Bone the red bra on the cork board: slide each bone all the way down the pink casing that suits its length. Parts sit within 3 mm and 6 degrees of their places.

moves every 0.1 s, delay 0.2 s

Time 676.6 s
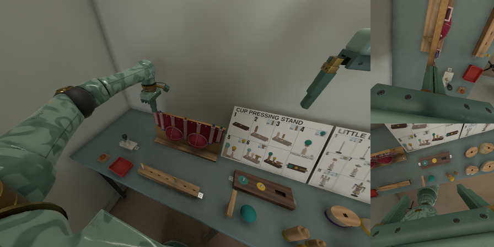C542 R575534298500600500593500463110e611496238 L453601388500600500463500407001e419546325 E522542

hold
L500500500500501500521
L500499500
L500495500
L500490498
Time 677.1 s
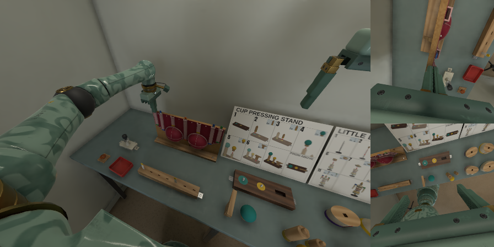C542 R575534298500600500593500463110e611496238 L453601388500600500462500407022e419546325 E522542

L499483494
L497478488
L494485473
L491496459
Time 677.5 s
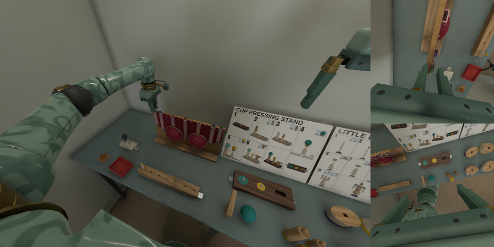C542 R575534298500600500593500463110e611496238 L453595386500600501462501407022e415543324 E522542

L490507451499500499500e458497479
L490516449e461500477
L490522450
L490525451
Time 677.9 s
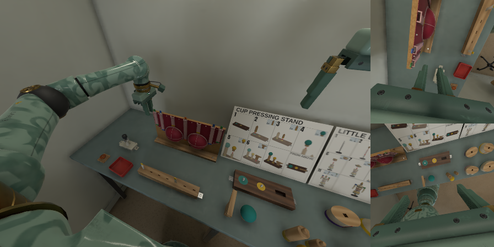C542 R575534298500600500593500463110e611496238 L449595369500600502462502407022e398542315 E522542

L491528452
L491531454
L492534457
L493538461
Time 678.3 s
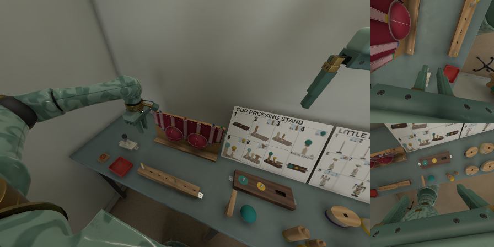C542 R575534298500600500593500463110e611496238 L445608346500600502462502407022e386545305 E522542

L494542466
L494544472
L496541483
L499537492
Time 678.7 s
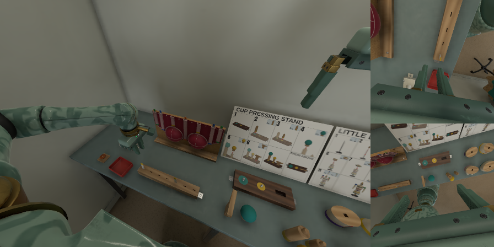C542 R575534298500600500593500463110e611496238 L442623332500600501462501407022e382549300 E522542

L500527497
L500517499
L500508499
hold
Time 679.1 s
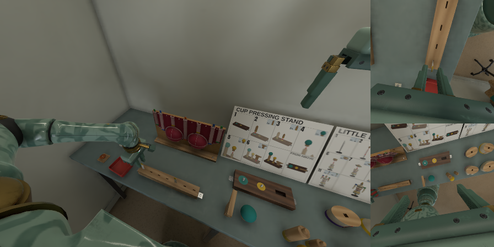C542 R575534298500600500593500463110e611496238 L442638329500600501462501407022e383553300 E522542

hold
hold
L500499500500499500478
hold
